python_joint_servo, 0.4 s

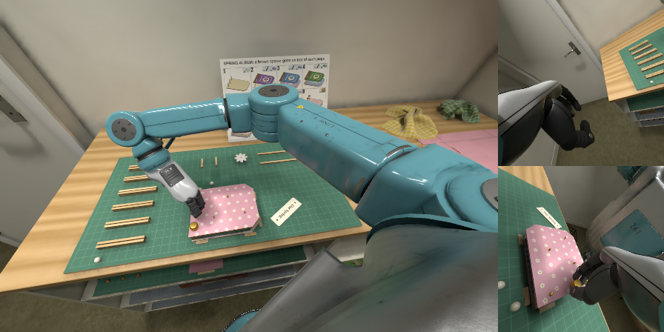R joints 95 12 -91 76 116 -107 -122, 435 -73 68, 0 0 -100, -99 -17 0, 12, tips 15 33 124, 24 60 125, 7 60 125. L joints 68 111 -23 125 105 -78 26, 362 417 307, 0 0 -100, -100 0 0, 13, tips 17 -27 107, 17 -67 108, 6 -44 74. Torso joints 236. Base. Head -37 47. Camera 161 -48 470, 54 -41 -73, -60 -80 0
right.servo_j([1.661, 0.217, -1.591, 1.327, 2.020, -1.874, -2.131])
right.gripper.move(0.012)
right.move_thumb(0.015, 0.033, 0.124)
right.move_index(0.024, 0.060, 0.125)
right.move_middle(0.007, 0.060, 0.125)
left.servo_j([1.194, 1.936, -0.405, 2.187, 1.840, -1.358, 0.452])
left.gripper.move(0.013)
left.move_thumb(0.017, -0.027, 0.107)
left.move_index(0.017, -0.067, 0.108)
left.move_middle(0.006, -0.044, 0.074)
torso.move(0.236)
base.move(0.000, 0.000, 0.000)
head.move(-0.644, 0.821)

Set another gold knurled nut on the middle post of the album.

right.servo_j([1.664, 0.220, -1.605, 1.331, 2.023, -1.862, -2.138])
right.gripper.move(0.000)
right.move_thumb(0.016, 0.043, 0.121)
right.move_index(0.023, 0.055, 0.124)
right.move_middle(0.006, 0.057, 0.123)
left.servo_j([1.194, 1.936, -0.404, 2.186, 1.841, -1.359, 0.452])
left.move_index(0.018, -0.067, 0.108)
